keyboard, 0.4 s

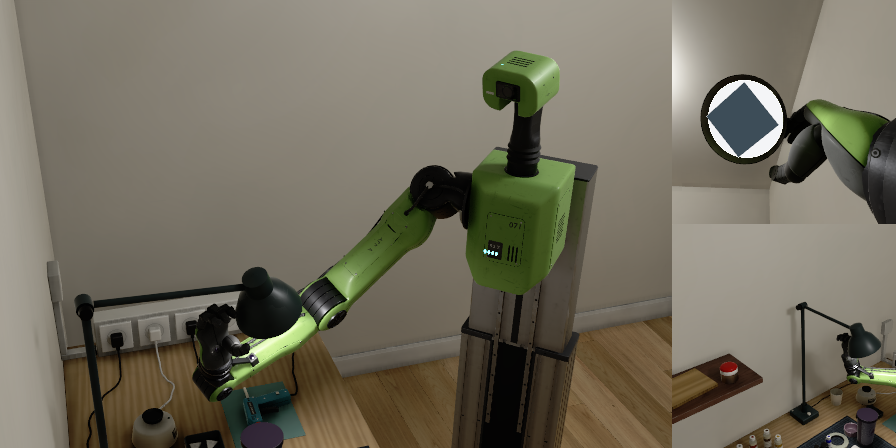R -171 907 1338, 50 -48 -72, -42 -86 28, 48, tips 15 16 124, 21 79 125, 4 78 126, -12 79 122. Camera 2162, 0 46 89, 100 -1 0

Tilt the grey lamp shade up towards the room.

> d5 f10 w3 i1 q3 l1
